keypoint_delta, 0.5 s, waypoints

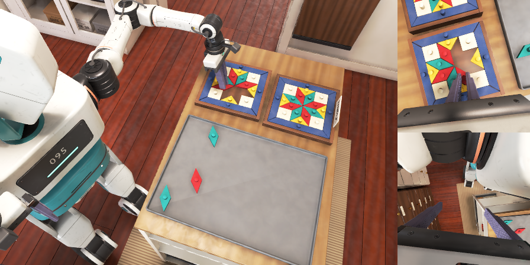R -384 710 123, 0 100 0, 56 0 83, 128. L 104 898 745, 23 97 -12, -44 0 -90, 14. Base. Camera 936, 1 86 50, 100 -1 0

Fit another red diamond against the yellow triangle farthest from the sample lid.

R500500500 L500496500493500487506500514
